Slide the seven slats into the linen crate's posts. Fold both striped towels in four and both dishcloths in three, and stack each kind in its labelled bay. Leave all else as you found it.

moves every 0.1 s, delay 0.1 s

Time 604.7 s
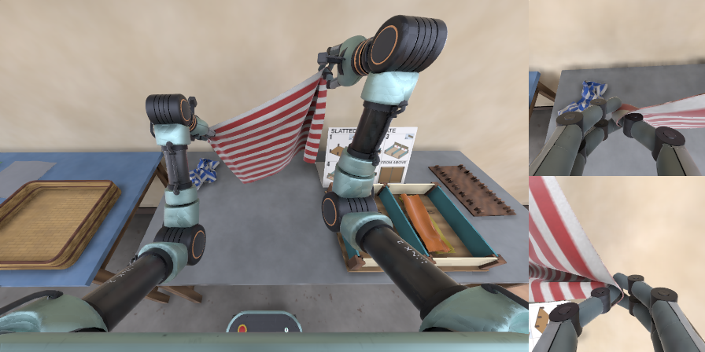C548 R542541382482540590500409541000t500496645i512503648m488503647e550593304 L447594381500575567600506493000t500504645i512497648m488501646e449610291 E500548

hold
hold
hold
hold
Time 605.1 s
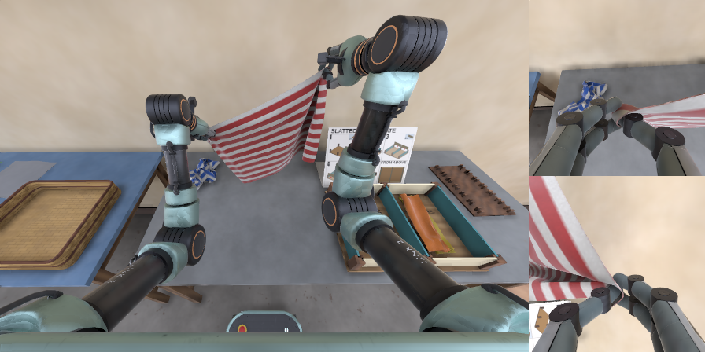C548 R542541382482540590500409541000t500496645i512503648m488503647e550593304 L447594381500575567600506493000t500504645i512497648m488501646e449610291 E500548

hold
hold
hold
hold
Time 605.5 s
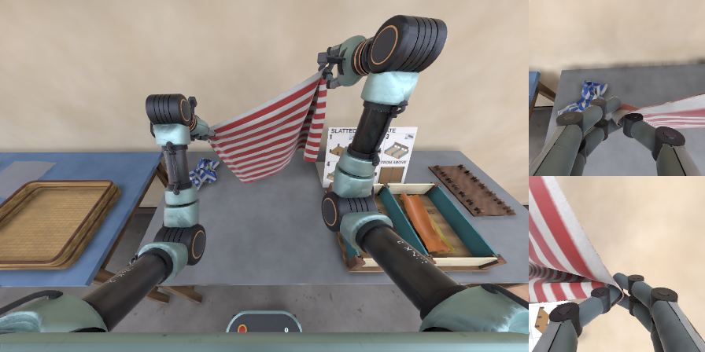C548 R542541382482540590500409541000t500496645i512503648m488503647e550593304 L447594381500575567600506493000t500504645i512497648m488501646e449610291 E500548

hold
hold
R501502499499501500500
R502507499498502501500 L499499499500501501500
R504513499497503502500 L499499500500503503500
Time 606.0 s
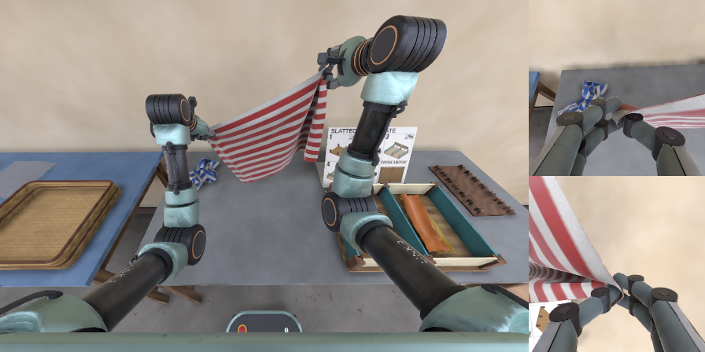C548 R542542382483541589501409542000t500496645i512503648m488503647e550593304 L447594381500575567600506493000t500504645i512497648m488501646e449610291 E500548

R505518499496504502500 L499499500500505505500
R506523500494504502500 L499498500500506506500
R507527500493505503500 L499498500500507506500
R508529501492506503500 L499498500500508506500
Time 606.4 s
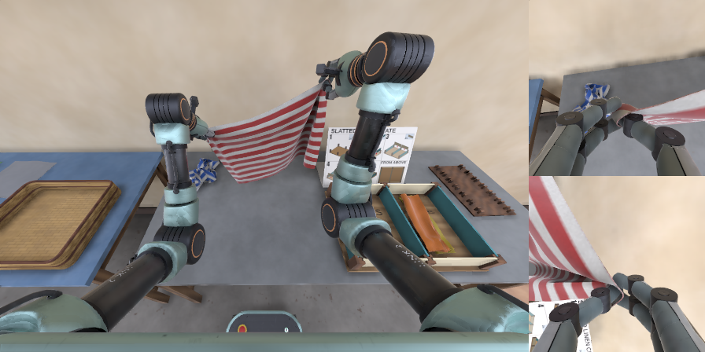C548 R544551382486547587506413548000t500496645i512503648m488503646e550596302 L447593382499575567598514486000t500504645i512497648m488501646e449610291 E500548

R508528501493506503500 L499499501501508507500
R508528500493506503500 L499499501501507507500i500524485
R508528501493506503500 L500499500500508506500
R508529501492506503500 L498499501500508507500
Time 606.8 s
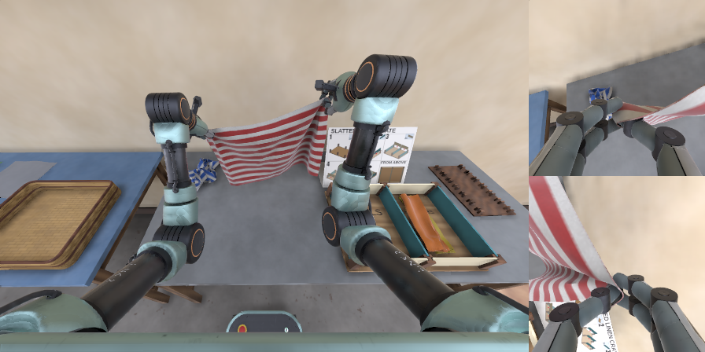C548 R548564383491556582515419557000t500496645i512503648m488503646e551601299 L447593383500574567594523475000t500505645i512498647m488500646e448610292 E500548

R508529501492506503500 L498498501500508507500i500523486
R508529500492506503500 L499498500500508507500
R508527500493506503500 L499498500500508507500
R508528500493506503500 L499498500500507507500
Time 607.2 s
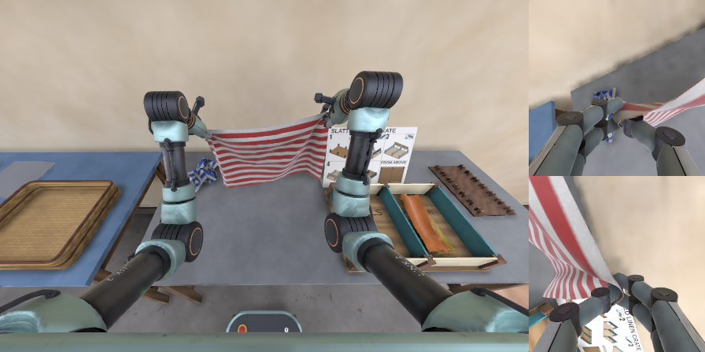C548 R552577383496565576523427564000t500496645i512503648m488503646e553605296 L446593383500574567587532464000t500505645i512499646m488500646e447609292 E500548

R508527501493506502500 L498498501500507506500
R507525501493505502500 L499499501500507506500
R506521500494505502500 L499499500500506505500
R504515499496503502500 L500499499501504504500
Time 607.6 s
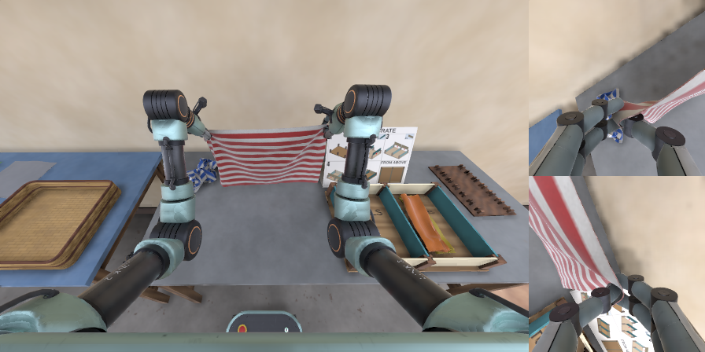C548 R555588384499572569531434569000t500496645i512503648m488503646e555607294 L446592384500575567580540455000t500505645i512500646m488500646e447608293 E500548

R503510499498502501500 L499499499500502503500
R501504500499501501500
R500501499
hold
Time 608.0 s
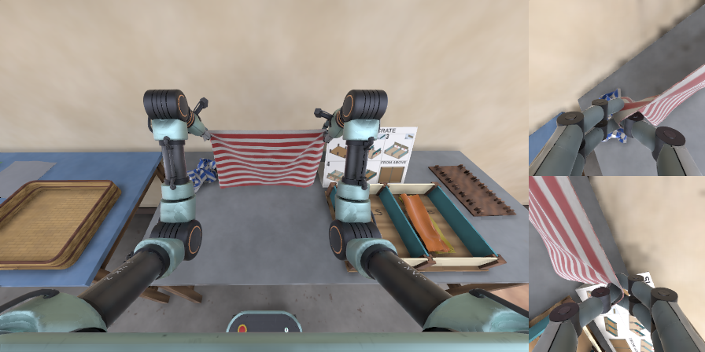C548 R556592384500574567534437570000t500496645i512503648m488503646e556608293 L446592384500574567577543453000t500505645i512500646m488500646e447608293 E500548

hold
hold
hold
hold
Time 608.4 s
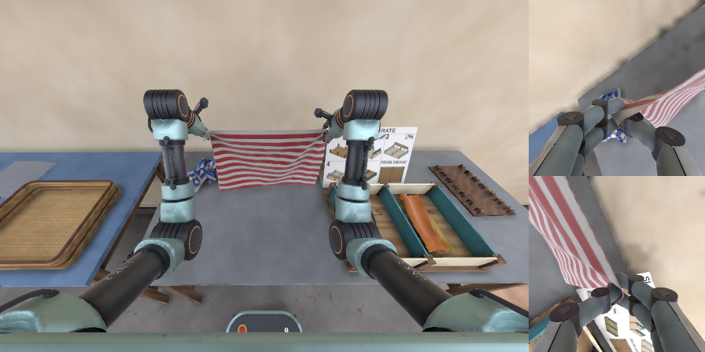C548 R556592384500574567534437570000t500496645i512503648m488503646e556608293 L446592384500575567577543453000t500505645i512500646m488500646e447608293 E500548

hold
R500499499
hold
hold
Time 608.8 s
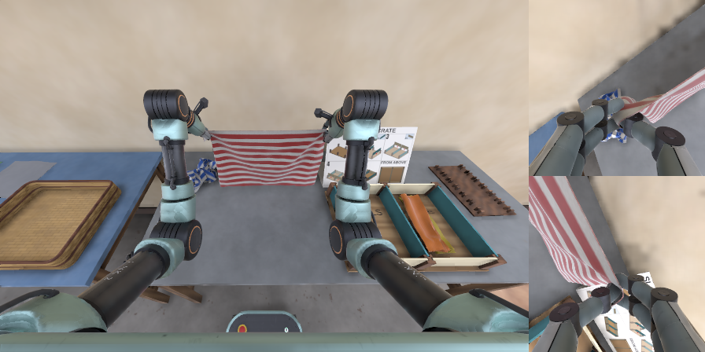C548 R556592384500574567534437570000t500496645i512503648m488503646e556608293 L446592384500574567577543453000t500505645i512500646m488500646e447608293 E500548

hold
hold
hold
hold
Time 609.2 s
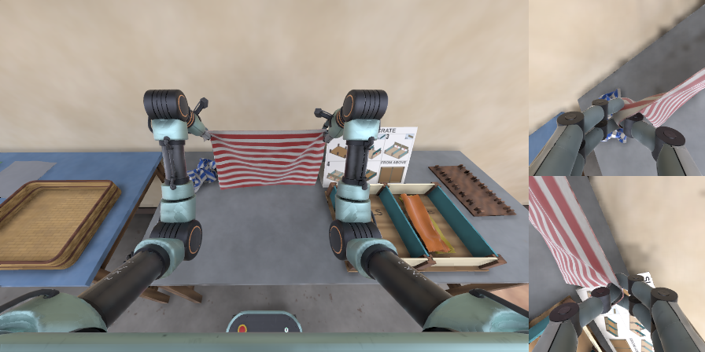C548 R556592384500574567534437570000t500496645i512503648m488503646e556608293 L446592384500575567577543453000t500505645i512500646m488500646e447608293 E500548

L499499498
R500502496 L499502495500501500500
R500506493499500500500 L499506492
R501511488498499499500 L499510488499502501500
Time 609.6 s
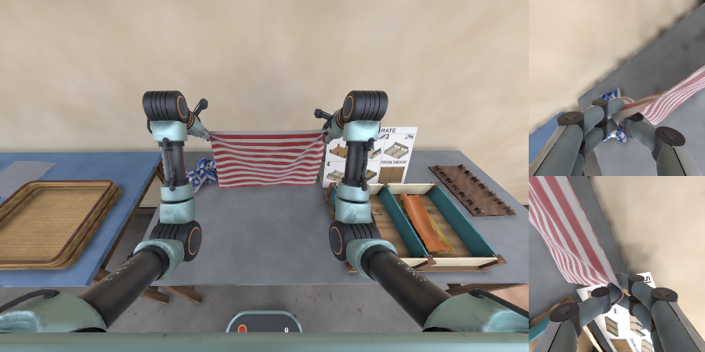C548 R556593383500574567534437570000t500496645i512503648m488503646e556609292 L445593383500575567577542452000t500505645i512500646m488499646e446609292 E500548

R501515484498498499500 L499514484498503501500
R501519479497498499500 L499519479497503501500
R501521476496498499500 L499522476496503501500
R501523475496498499500 L499523474496503501500
